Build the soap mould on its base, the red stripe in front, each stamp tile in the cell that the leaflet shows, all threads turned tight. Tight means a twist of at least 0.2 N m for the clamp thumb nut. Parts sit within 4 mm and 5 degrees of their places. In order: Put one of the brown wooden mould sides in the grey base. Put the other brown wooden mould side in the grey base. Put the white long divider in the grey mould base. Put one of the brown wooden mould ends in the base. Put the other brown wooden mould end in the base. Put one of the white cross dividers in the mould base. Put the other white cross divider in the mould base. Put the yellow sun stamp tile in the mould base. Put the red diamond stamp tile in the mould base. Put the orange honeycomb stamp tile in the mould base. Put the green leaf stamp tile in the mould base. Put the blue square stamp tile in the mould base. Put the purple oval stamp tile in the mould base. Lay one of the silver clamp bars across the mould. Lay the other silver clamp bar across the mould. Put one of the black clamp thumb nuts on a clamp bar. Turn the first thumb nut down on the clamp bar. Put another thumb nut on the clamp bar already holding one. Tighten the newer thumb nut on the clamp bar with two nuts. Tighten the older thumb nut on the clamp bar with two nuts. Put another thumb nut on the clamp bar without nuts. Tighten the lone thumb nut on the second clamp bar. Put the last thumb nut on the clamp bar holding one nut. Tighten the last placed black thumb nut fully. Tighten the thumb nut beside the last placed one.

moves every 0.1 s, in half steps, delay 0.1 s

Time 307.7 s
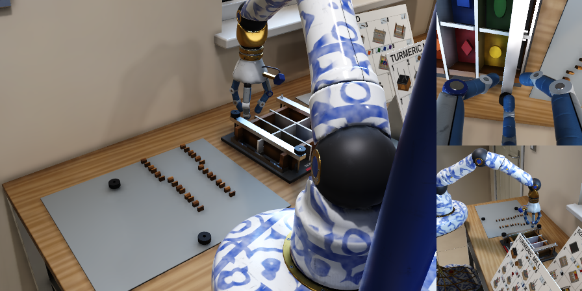C533 R522636509501600500409501459033t500475646i522512646m479512646e542537439

R478500524500394500500
R478500526502394500500
R480500524502402500500
R484500520500412500500
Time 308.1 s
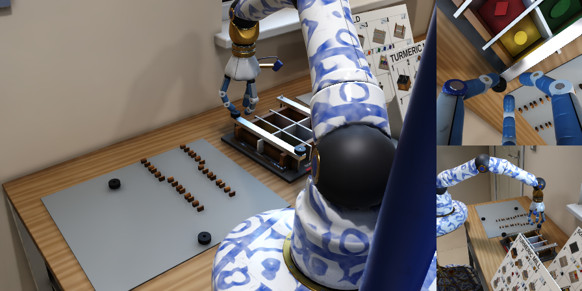C533 R518636515501600501463501407033t500475646i522512646m479512646e544544443

R488500517500432500500
R491502513500452500500
R494500505500474500500
hold
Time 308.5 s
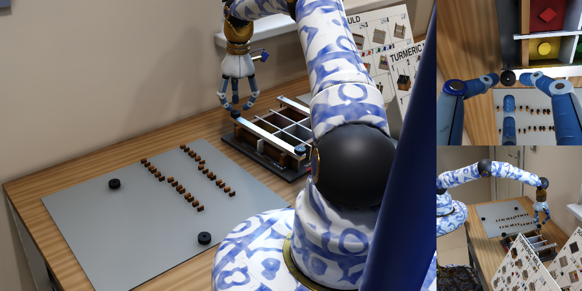C533 R515636518501600500514500401033t500475646i522512646m479512646e543550446

hold
hold
R500512500
R500524500t500502500i498499500m502499500
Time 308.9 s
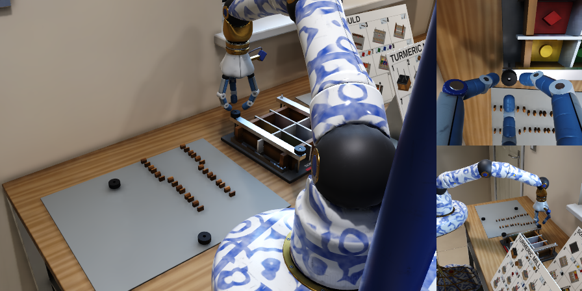C533 R514636518501600501518500402033t500475646i522512646m479512646e543550446

R500530500t500504500i496498500m503498500
R500526500t500504500m504498500
R500516500t500504500i496498500m504498500
Rt500504500i496498500m504498500
